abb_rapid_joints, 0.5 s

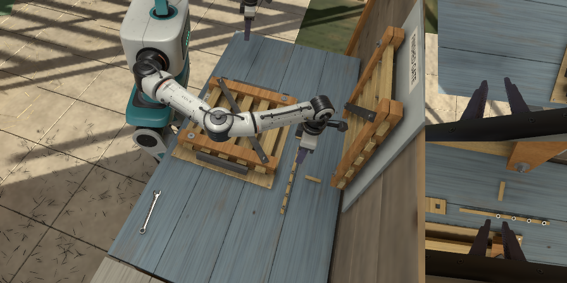R joints 87 40 -77 55 82 -98 30, 595 -368 116, 0 0 -100, -27 -96 0, 26. L joints 81 71 -71 117 92 -100 46, 390 330 130, 0 0 -100, 0 -100 0, 38. Torso joints 360. Base. Camera 324 -980 1023, -5 58 -81, 100 8 0
T_ROB_R: MoveAbsJ [87.1,39.6,-77.0,55.0,81.5,-97.6,30.5], vmax, fine, tool0;
T_ROB_R: g_MoveTo 25.7;
T_ROB_L: MoveAbsJ [81.1,70.7,-71.3,116.8,92.0,-100.4,45.9], vmax, fine, tool0;
T_ROB_L: g_MoveTo 38.4;
Set_torso [360.4];
Set_base [0.0,0.0,0.0];

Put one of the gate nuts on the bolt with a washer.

T_ROB_R: MoveAbsJ [78.2,40.3,-76.8,55.2,79.3,-89.2,30.3], vmax, fine, tool0;
Set_base [0.1,0.0,0.0];
